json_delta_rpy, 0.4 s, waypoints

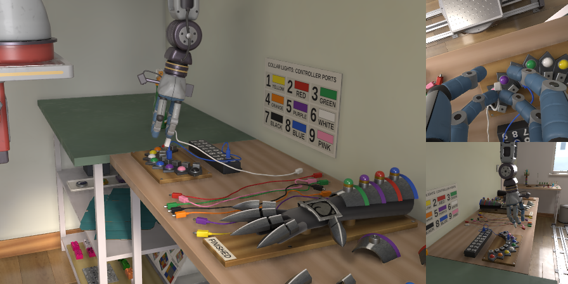R 491 97 120, -23 2 -97, 25 97 -4, 26, tips 18 -21 147, 18 21 146, -18 10 144, -18 -6 144. Base. Camera 81 -1144 451, 39 88 -26, 92 -40 1

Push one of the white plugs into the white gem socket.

{"arm": {"position": {"x": 1.9, "y": 47.0, "z": 4.7}, "rotation": {"roll": -3.1, "pitch": -16.3, "yaw": -2.4}, "thumb": {"thumb_x": 0.0, "thumb_y": -0.1, "thumb_z": 0.0}, "index": {"index_x": 0.0, "index_y": 0.1, "index_z": -0.1}, "middle": {"middle_x": -4.0, "middle_y": -5.1, "middle_z": -2.0}, "ring": {"ring_x": 0.0, "ring_y": 4.8, "ring_z": -2.0}}, "base": {"forward": 0.0, "left": -0.2, "turn_left": 0.0}}
